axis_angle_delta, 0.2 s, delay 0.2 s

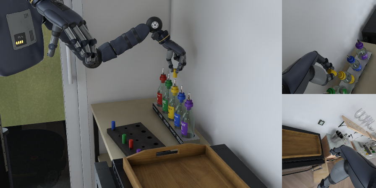R 456 -255 565, 0 0 -100, 100 0 0, 96, tips 15 -12 123, 21 106 124, 4 106 125, -13 107 122, -28 104 102. L 485 577 283, -1 0 -100, -98 -18 1, 7, tips 15 -33 125, 24 -54 126, 6 -56 125, -10 -43 56, -22 -42 51. Base. Camera 939 -1048 819, -33 87 -36, 93 36 0

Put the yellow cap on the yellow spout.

right position: 0.0 0.0 0.0
left position: 0.0 0.0 -0.4; rotation: 0.34 -0.94 -0.08 0.6; gripper: 0.0; thumb: 0.2 -2.3 -0.8; index: -0.3 1.3 -0.5; middle: -0.1 1.0 -0.5; ring: 0.0 0.0 0.0; little: 0.0 0.0 0.0
base: 0.0 0.0 0.0
